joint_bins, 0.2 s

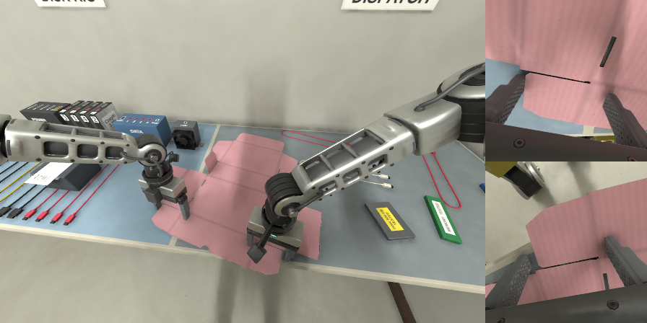R joints 97 21 -127 122 -97 54 -59, 277 -67 15, -10 4 -99, 37 93 0, 88. L joints 95 44 -123 103 -85 65 35, 384 211 17, -17 0 -99, -35 -93 6, 93. Torso joints 456. Base. Head 0 45. Camera 121 0 482, 71 0 -70, 0 -100 0

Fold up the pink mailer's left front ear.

126 127 127 126 126 127 129 210 129 129 129 129 129 129 128 209 132 128 128 128 128 128
